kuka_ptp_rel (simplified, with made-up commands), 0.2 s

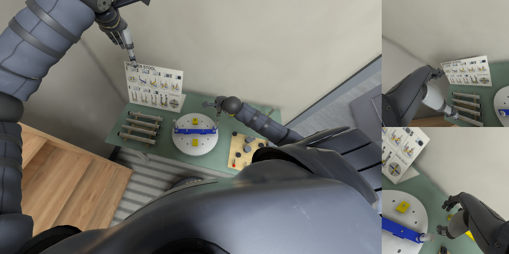R joints 0 44 -21 119 8 -76 60, 459 -310 222, 4 -1 -100, 92 -38 4, 44, tips 15 17 124, 24 76 126, 6 76 126, -10 40 66, -21 39 60. L joints 87 17 -67 91 52 -97 63, 603 24 539, 0 0 -100, -100 0 0, 96, tips 15 12 123, 21 -106 124, 4 -106 125, -13 -107 122, -28 -104 102. Torso joints 846. Base. Head -20 62. Camera 111 -22 820, 44 -16 -88, -34 -94 0

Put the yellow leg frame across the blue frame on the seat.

R: PTP_REL {A1 -3.16, A2 6.91, A3 5.15, A4 -1.28, A5 6.62, A6 4.90, A7 -0.16}
R: GRIP(44.9)
L: PTP_REL {A1 0.02, A2 -0.03, A3 0.01, A4 -0.05, A5 0.01, A6 0.00, A7 -0.02}
